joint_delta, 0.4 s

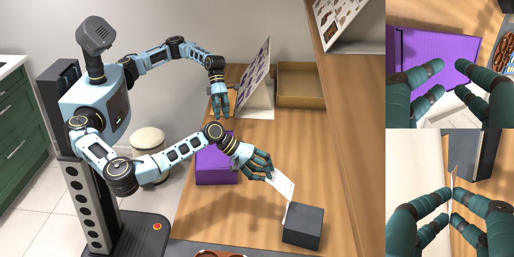R joints 84 46 -77 89 -139 64 57, 705 -252 1054, 82 -10 -57, -56 6 -82, 0, tips 18 -4 131, 19 9 130, -19 6 131, -19 -7 131. L joints 99 54 -91 104 -67 56 -25, 516 88 1037, 21 -63 -75, 26 -70 66, 11, tips 18 13 131, 19 -14 131, -19 -14 131, -19 14 131. Torso joints 663. Base. Camera 673 -1122 1838, -19 80 -58, 98 19 -6

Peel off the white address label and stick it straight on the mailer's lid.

R484520505718475600593500t500504498i500497499m500495497r500505498 L489489506494500483477501t500500500i500500500m500500501r500500500 B500500500
